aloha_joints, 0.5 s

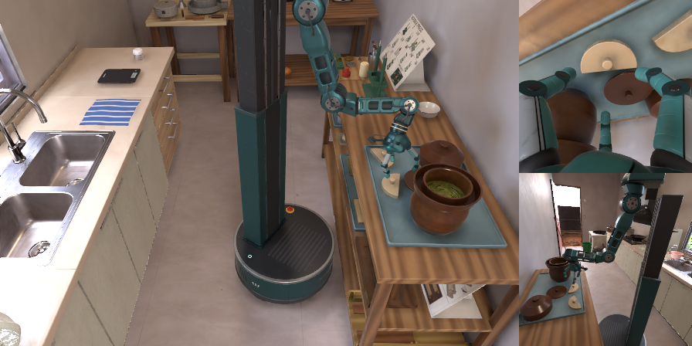R joints -21 12 85 -33 -110 -53, 454 76 115, 22 5 -97, 33 94 12, 99, tips 0 -58 153, 50 29 153, -50 29 153. Torso joints 821. Base. Camera 711 -1179 1127, -44 61 -66, 82 57 -3
[-0.363, 0.209, 1.491, -0.581, -1.920, -0.933, 0.67, 0.000, -0.058, 0.153, 0.050, 0.029, 0.153, -0.050, 0.029, 0.153, 0.821, 0.000, 0.000, 0.000]

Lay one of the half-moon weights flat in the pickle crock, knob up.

[-0.363, 0.208, 1.495, -0.582, -1.922, -0.933, 0.67, 0.000, -0.058, 0.153, 0.050, 0.029, 0.153, -0.050, 0.030, 0.153, 0.800, 0.000, 0.000, 0.000]
